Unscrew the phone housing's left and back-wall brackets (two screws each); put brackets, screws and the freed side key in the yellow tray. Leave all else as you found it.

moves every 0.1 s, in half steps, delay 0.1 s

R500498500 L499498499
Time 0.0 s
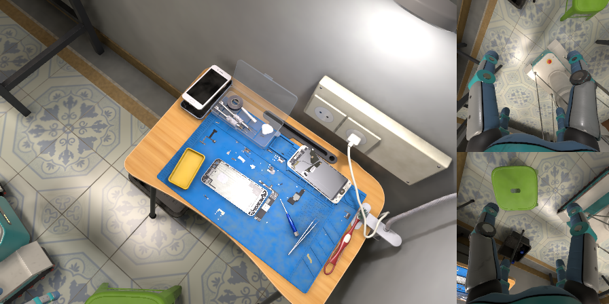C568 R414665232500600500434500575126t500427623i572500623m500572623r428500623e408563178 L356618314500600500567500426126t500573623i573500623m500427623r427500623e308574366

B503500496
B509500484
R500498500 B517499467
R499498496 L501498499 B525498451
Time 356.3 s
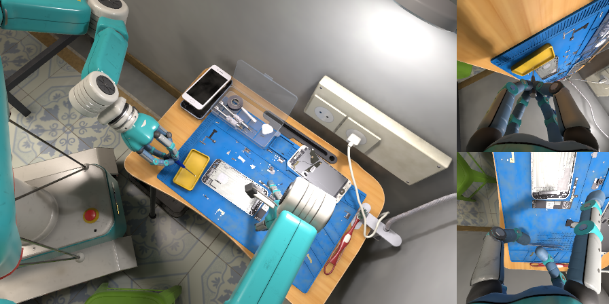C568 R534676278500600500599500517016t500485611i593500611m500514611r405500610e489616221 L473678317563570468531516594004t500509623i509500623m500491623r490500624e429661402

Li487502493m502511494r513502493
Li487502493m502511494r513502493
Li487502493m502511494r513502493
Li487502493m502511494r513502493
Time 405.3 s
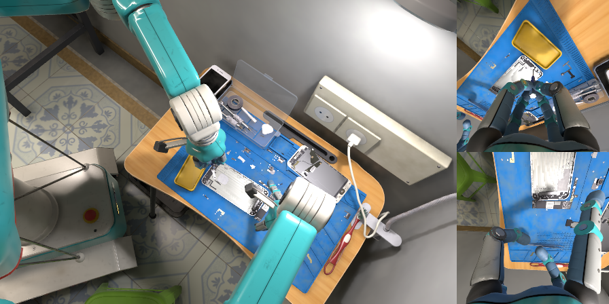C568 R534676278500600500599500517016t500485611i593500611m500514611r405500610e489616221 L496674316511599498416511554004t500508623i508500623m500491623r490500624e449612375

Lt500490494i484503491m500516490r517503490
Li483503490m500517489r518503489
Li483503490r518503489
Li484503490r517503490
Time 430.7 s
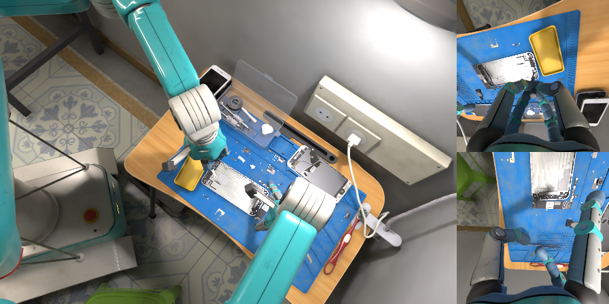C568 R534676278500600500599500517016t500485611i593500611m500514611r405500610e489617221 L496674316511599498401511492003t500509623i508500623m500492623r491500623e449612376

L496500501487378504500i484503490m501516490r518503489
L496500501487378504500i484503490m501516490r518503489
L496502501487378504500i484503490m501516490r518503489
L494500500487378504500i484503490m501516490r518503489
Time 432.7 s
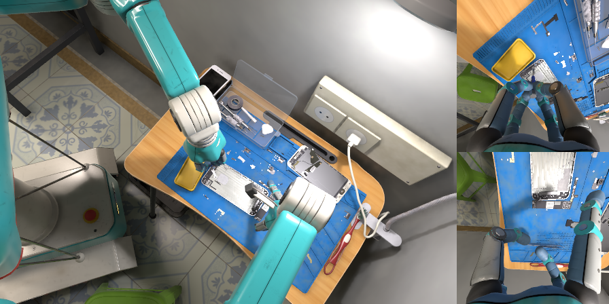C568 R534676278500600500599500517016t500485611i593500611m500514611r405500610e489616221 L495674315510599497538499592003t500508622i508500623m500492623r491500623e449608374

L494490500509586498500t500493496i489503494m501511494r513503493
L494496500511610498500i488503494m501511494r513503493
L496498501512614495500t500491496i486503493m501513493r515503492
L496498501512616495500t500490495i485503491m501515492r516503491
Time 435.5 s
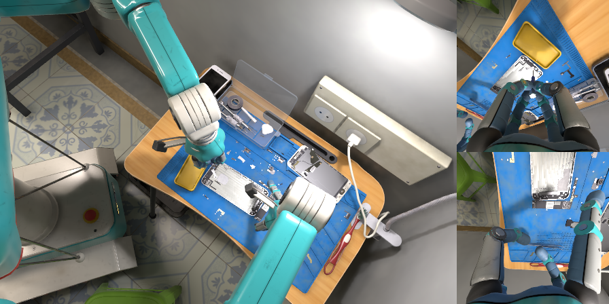C568 R534676278500600500599500517016t500485611i593500611m500514611r405500610e489616221 L496673316511599498416511554004t500509623i509500623m500491623r490500624e449612376

Li488503493m501512493r513503493
Li487503493m501512493r513503493
L500500500i488503493m501512493r513503493
L500502500i488503493m501512493r513503493
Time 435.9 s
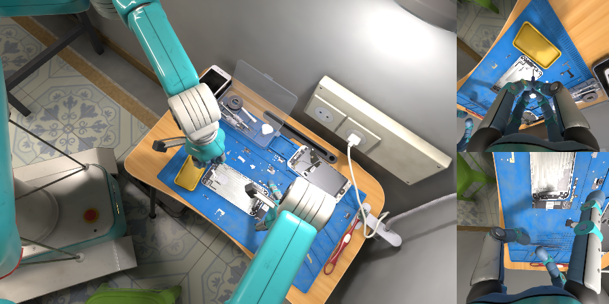C568 R534676278500600500599500517016t500485611i593500611m500514611r405500610e489616221 L496673316511599498416511554004t500509623i508500623m500491623r490500624e449612376

L500504500i488503493m501512493r513503493
L499504499i488503493m501512493r513503493
L499502499i488503493m501512493r513503493
Li488503493m501512493r513503493
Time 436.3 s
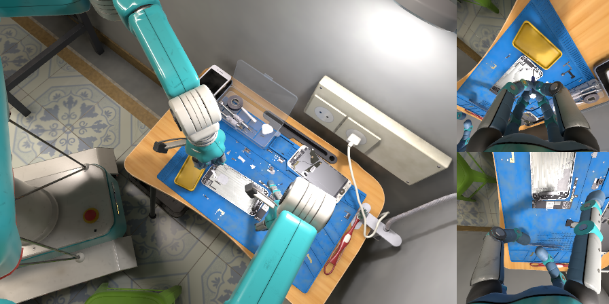C568 R534676278500600500599500517016t500485611i593500611m500514611r405500610e489616221 L496674315511599498416511554004t500508623i508500623m500491623r490500624e449613375

Lt500491495i486503492m501514492r514503492
Lt500490494i485503491m501515491r516503491
Lt500489494i483503490m501517490r518503490
Li483503490m501517490r518503490
Li483503490m501517490r517503490
L499496501i483503490m501517490r517503490
L499492501i483503490m501517490r517503490
Lt500491494i486503491m501514491r515503491
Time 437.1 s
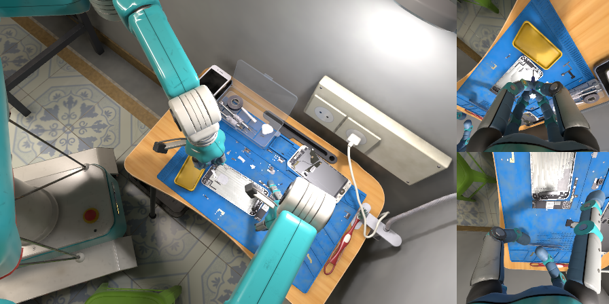C568 R534676278500600500599500517016t500485611i593500611m500514611r405500610e489616221 L496674315511599498416511554003t500508623i508500623m500491623r491500624e449613375

L499496499t500493495i488502493m501512493r512502493
L499500499i488502493m501512493r512502493
L499504499t500492496i488502493m501512493r513502493
Li488502493m501512494r513502493
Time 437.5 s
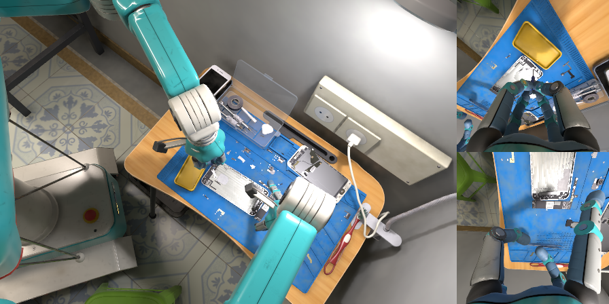C568 R534676278500600500599500517016t500485611i593500611m500514611r405500610e489616221 L496674315511599498416511554004t500509622i508500623m500491623r490500624e449613375

Li488502493m501512494r513502493
Li488502493m501512493r513502493
Li488502493m501512493r513502493
Li488502493m501512493r513502493
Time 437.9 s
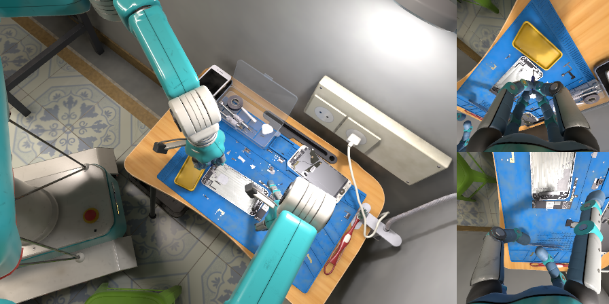C568 R534676278500600500599500517016t500485611i593500611m500514611r405500610e489616221 L496674315511599498416511554004t500508623i509500623m500491623r490500624e449613375

Li488502493m501512493r513502493
Li488502493m501512493r513502493
Li488502493m501512493r513502493
Li488502493m501512493r513502493
Li488502493m501512493r513502493
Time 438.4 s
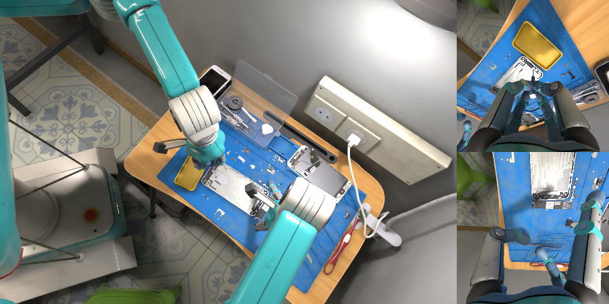C568 R534676278500600500599500517016t500485611i593500611m500514611r405500610e489616221 L496674315511599498416511554004t500508623i509500623m500491623r490500624e449613375

Li488502493m501512493r513502493
Li488502493m501512493r513502493
Li488502493m501512493r513502493
Li488502493m501512493r513502493
Li488502493m501512493r513502493
Li488502493m501512493r513502493
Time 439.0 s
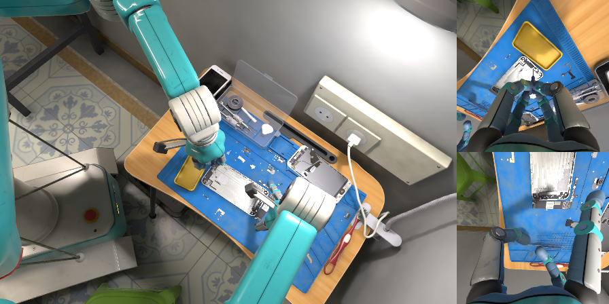C568 R534676278500600500599500517016t500485611i593500611m500514611r405500610e489616221 L496674315511599498416511554004t500508623i509500623m500491623r490500624e449613375

Li488502493m501512493r513502493
Li488502493m501512493r513502493
Li488502493m501512493r513502493
Li488502493m501512493r513502493
Li488502493m501512493r513502493
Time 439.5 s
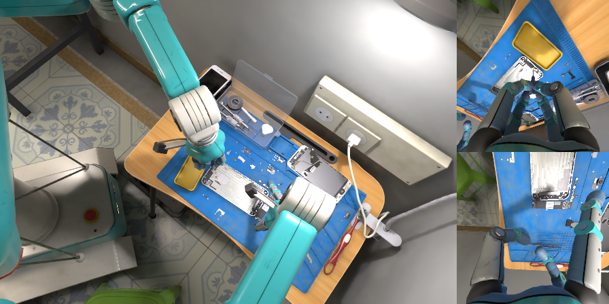C568 R534676278500600500599500517016t500485611i593500611m500514611r405500610e489616221 L496674315511599498416511554004t500508623i509500623m500491623r490500624e449613375

Li488502493m501512493r513502493
Li488502493m501512493r513502493
Li488502493m501512493r513502493
Li488502493m501512493r513502493
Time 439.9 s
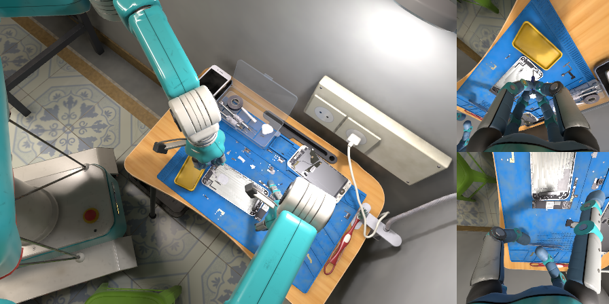C568 R534676278500600500599500517016t500485611i593500611m500514611r405500610e489616221 L496674315511599498416511554004t500508623i509500623m500491623r490500624e449613375

Li488502493m501512493r513502493
Li488502493m501512493r513502493
L500496500i488502493m501512493r513502493
L500492500i488502493m501512493r513502493
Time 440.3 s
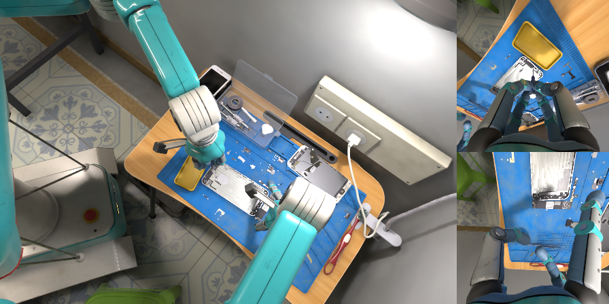C568 R534676278500600500599500517016t500485611i593500611m500514611r405500610e489616221 L496674315511599498416511554004t500508623i509500623m500491623r490500624e449613375

L499490501i488502493m501512493r513502493
Li488502493m501512493r513502493
L499494499i488502493m501512493r513502493
L499496499i488502493m501512493r513502493
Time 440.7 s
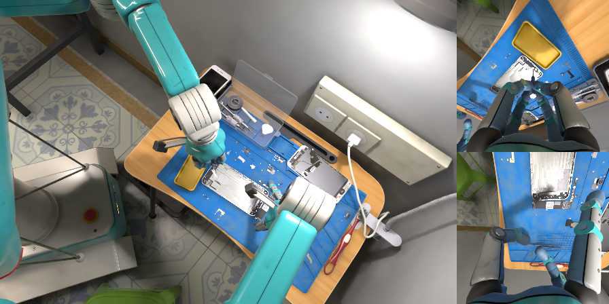C568 R534676278500600500599500517016t500485611i593500611m500514611r405500610e489616221 L496673316511599498416511554004t500508623i509500623m500491623r490500624e449613376

Li488502493m501512493r513502493
Li488502493m501512493r513502493
Li488502493m501512493r513502493
Li488502493m501512493r513502493
L500498500i488502493m501512493r513502493
L500500500i488502493m501512493r513502493
L500504500i488502493m501512493r513502493
Li488502493m501512493r513502493
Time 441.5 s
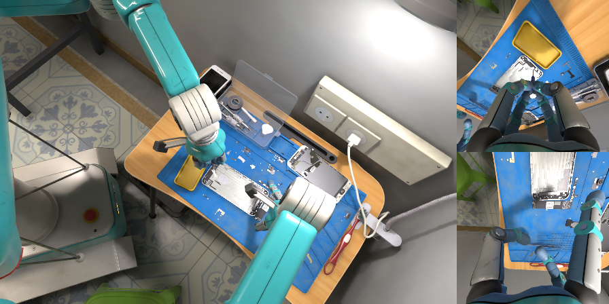C568 R534676278500600500599500517016t500485611i593500611m500514611r405500610e489616221 L496673316511599498416511554004t500508623i509500623m500491623r490500624e449613376

L499500499i488502493m501512493r513502493
Li488502493m501512493r513502493
Li487502493m501513493r514502493
Lt500491495i486502492m501515492r515502492
Lt500490494i484502491m501516490r517502490
Li484502490m501517489r518502489
Li484502490m501517489r518502489
L499500501i484502490m501517490r517502489
L499500501497482500500i484502490m501517490r517502489
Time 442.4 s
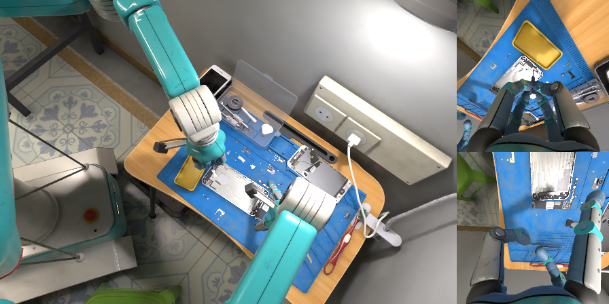C568 R534676278500600500599500517016t500485611i593500611m500514611r405500610e489616221 L496674315511599498416511554003t500508623i508500623m500492623r491500623e449613375

L500500503493438501500i484502491m501517490r517502490
L498500504490398504500i484502491m501517490r517502490
L497500503487380504500i484502491m501517490r517502490
L496500501487378504500i484502490m501517490r517502490
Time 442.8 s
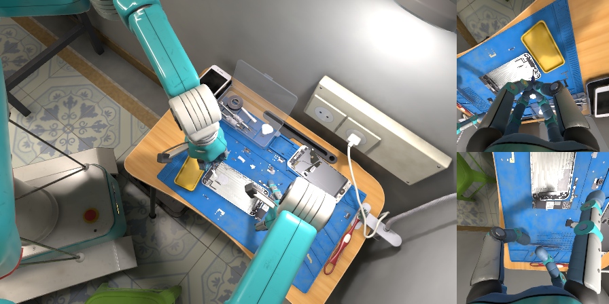C568 R534676278500600500599500517016t500485611i593500611m500514611r405500610e489616221 L496674316511599498402511516003t500508623i508500623m500492623r491500623e449613376

L494500503487378504500i484502490m501517490r517502490
L494500503487378504500i484502490m501517490r517502490
L496500501487378504500i484502491m501517490r517502490
L496500498487378504500i484502491m501517490r517502490
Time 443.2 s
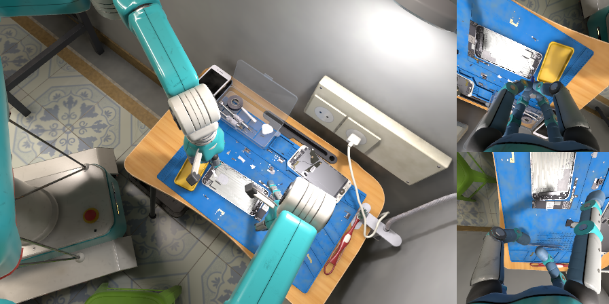C568 R534676278500600500599500517016t500485611i593500611m500514611r405500610e489616221 L495674316511599498426507433003t500508623i508500623m500492623r491500623e449613376

L496500498487378504500i484502491m501517490r517502490e500494497
L496500498487378504500i484502490m502517490r517502490
L496500498487378504500i484502490m502517490r517502490
L496500498487378504500i484502490m502517490r517502490
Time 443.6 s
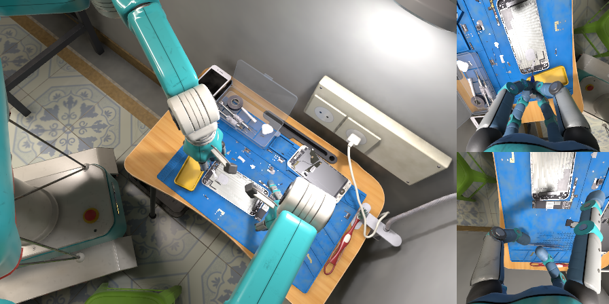C568 R534676278500600500599500517016t500485611i593500611m500514611r405500610e489616221 L495674316510599498505497400003t500508623i508500623m500492623r491500623e449612376

L497498497487378504500i484502491m502517490r517502490
L499498496487378504500i484502491m502517490r517502490
L500498494487378504500t500490494i484502491m502517490r517502490
L502498496487380504500i484502491m502517490r517502490
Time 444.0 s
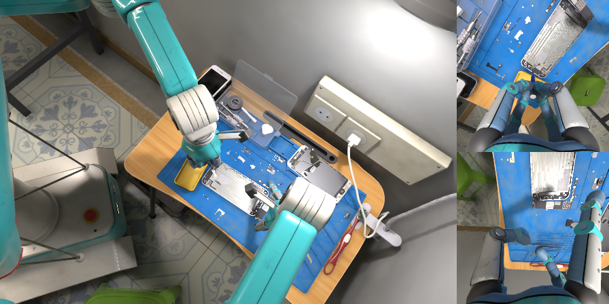C568 R534676278500600500599500517016t500485611i593500611m500514611r405500610e489616221 L494674315510599497581490442003t500508622i508500623m500492623r491500623e449612376

L500498497487380504500i484502490m502517490r517502490
L500500497487380504500i484502490m502517490r517502490
L503498497487380504500i484502490m502517490r517502490
L504498499487380504500i484502490m502517489r517502489
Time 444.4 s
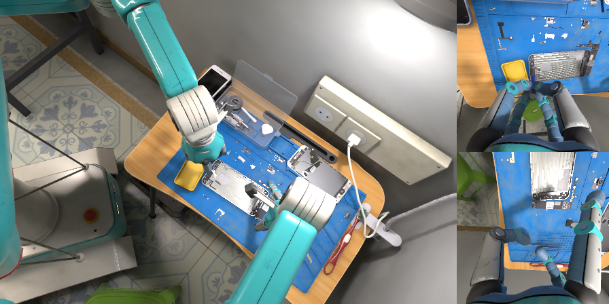C568 R534676278500600500599500517016t500485611i593500611m500514611r405500610e489616221 L494674315510599496596491526003t500508622i508500623m500491623r491500623e449611376

L503498500487378504500i484502490m502517489r517502489
L500496500490398504500i484502491m502517490r517502490
L500488500494444503500i484502491m502517490r517502490
L500484500499482501500t500491495i486502492m501515491r515502492
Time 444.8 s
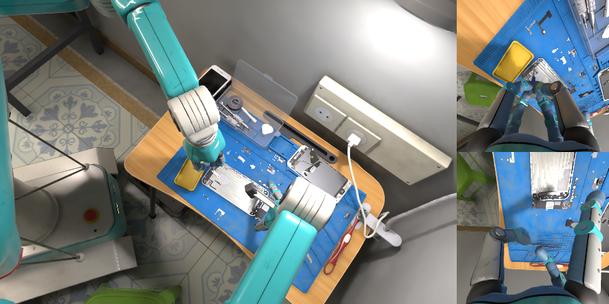C568 R534676278500600500599500517016t500485611i593500611m500514611r405500610e489616221 L495674315511599497545498589003t500508622i508500623m500492623r491500623e449611375

Lt500493496i488502493m501512493r512502494
Li488502493m501512493r512502493
Li488502493m501512493r513502493
Li488502493m501512493r513502493
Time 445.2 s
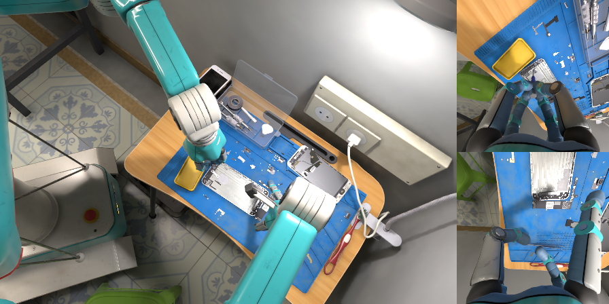C568 R534676278500600500599500517016t500485611i593500611m500514611r405500610e489616221 L495672315510599497537499593004t500509623i508500623m500491623r490500624e449610375

Li488502493m501512493r513502493
Li488502493m501512493r513502493
Li488502493m501512493r513502493
Li488502493m501512493r513502493
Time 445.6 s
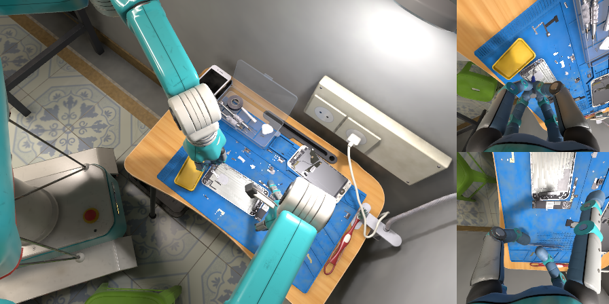C568 R534676278500600500599500517016t500485611i593500611m500514611r405500610e489616221 L495672315510599497538499593004t500509623i508500623m500491623r490500623e449610375

Li488502493m501512493r513502493
Li488502493m501512493r513502493
Li488502493m501512493r513502493
Li488502493m501512493r513502493
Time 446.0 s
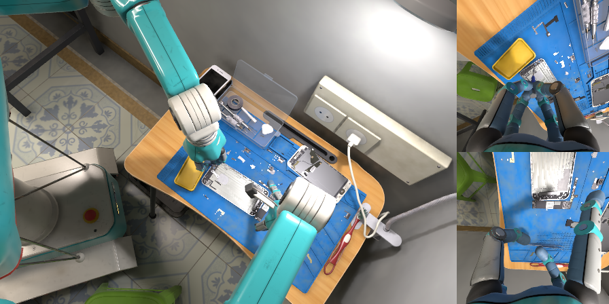C568 R534676278500600500599500517016t500485611i593500611m500514611r405500610e489616221 L495672315510599497538499593004t500509623i508500623m500491623r490500623e449610375

Li488502493m501512493r513502493
Li488502493m501512493r513502493
Li488502493m501512493r513502493
Li488502493m501512493r513502493
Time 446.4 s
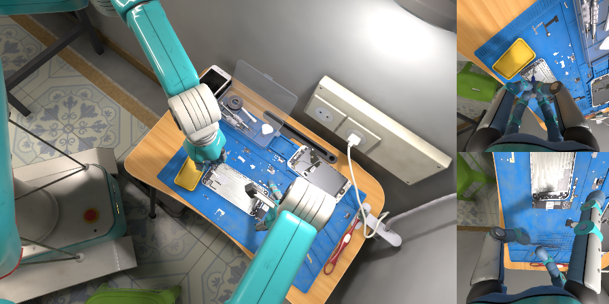C568 R534676278500600500599500517016t500485611i593500611m500514611r405500610e489616221 L495672315510599497538499593004t500509623i508500623m500491623r490500623e449610375

Li488502493m501512493r513502493
Li488502493m501512493r513502493
Li488502493m501512493r513502493
Li488502493m501512493r513502493
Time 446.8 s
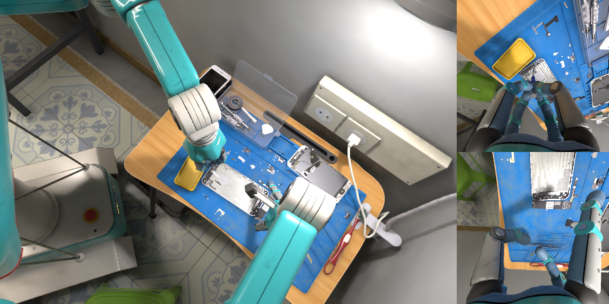C568 R534676278500600500599500517016t500485611i593500611m500514611r405500610e489616221 L495672315510599497538499593004t500509623i508500623m500491623r490500623e449610375

Li488502493m501512493r513502493
Li488502493m501512493r513502493
Li488502493m501512493r513502493
Li488502493m501512493r513502493
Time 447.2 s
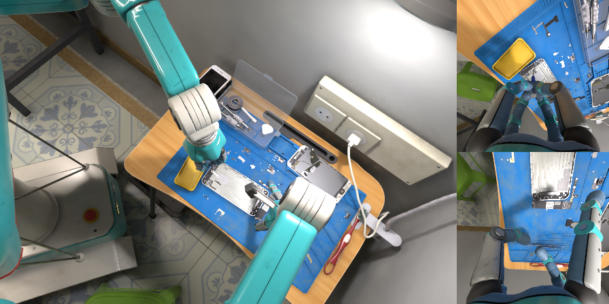C568 R534676278500600500599500517016t500485611i593500611m500514611r405500610e489616221 L495672315510599497538499593004t500509623i508500623m500491623r490500623e449610375

Li488502493m501512493r513502493
Li488502493m501512493r513502493
Li488502493m501512493r513502493
Li488502493m501512493r513502493
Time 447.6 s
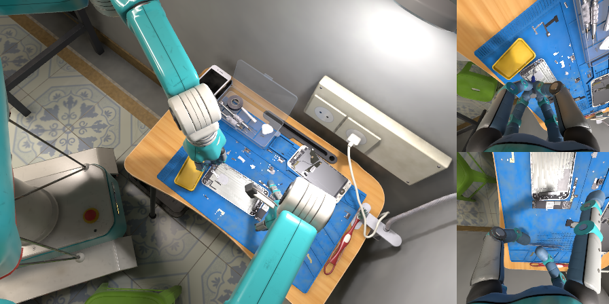C568 R534676278500600500599500517016t500485611i593500611m500514611r405500610e489616221 L495672315510599497538499593004t500509623i508500623m500491623r490500623e449610375

Li488502493m501512493r513502493
Li488502493m501512493r513502493
Li488502493m501512493r513502493
Li488502493m501512493r513502493
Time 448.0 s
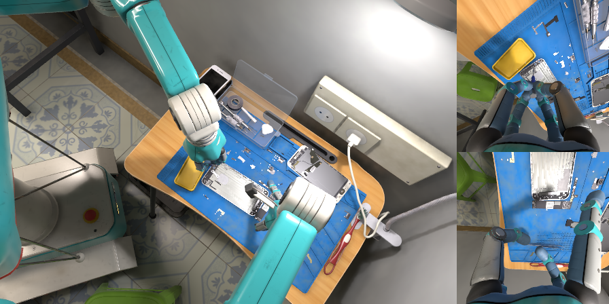C568 R534676278500600500599500517016t500485611i593500611m500514611r405500610e489616221 L495672315510599497538499593004t500509623i508500623m500491623r490500623e449610375

Li488502493m501512493r513502493
Li488502493m501512493r513502493
Li488502493m501512493r513502493
Li488502493m501512493r513502493
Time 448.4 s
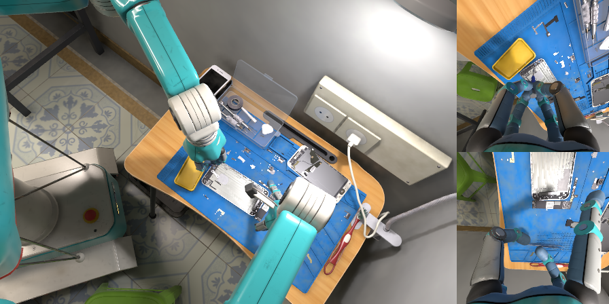C568 R534676278500600500599500517016t500485611i593500611m500514611r405500610e489616221 L495672315510599497538499593004t500509623i508500623m500491623r490500623e449610375

Li488502493m501512493r513502493
Li488502493m501512493r513502493
Li488502493m501512493r513502493
Li488502493m501512493r513502493
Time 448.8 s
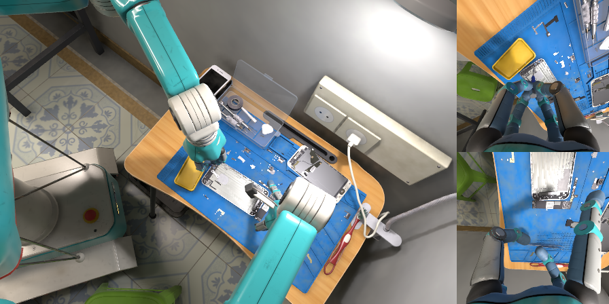C568 R534676278500600500599500517016t500485611i593500611m500514611r405500610e489616221 L495672315510599497538499593004t500509623i508500623m500491623r490500623e449610375

Li488502493m501512493r513502493
Li488502493m501512493r513502493
Li488502493m501512493r513502493
Li488502493m501512493r513502493
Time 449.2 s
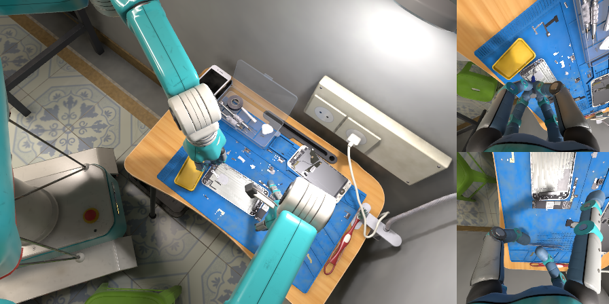C568 R534676278500600500599500517016t500485611i593500611m500514611r405500610e489616221 L495672315510599497538499593004t500509623i508500623m500491623r490500623e449610375

Li488502493m501512493r513502493
Li488502493m501512493r513502493
Li488502493m501512493r513502493
Li488502493m501512493r513502493
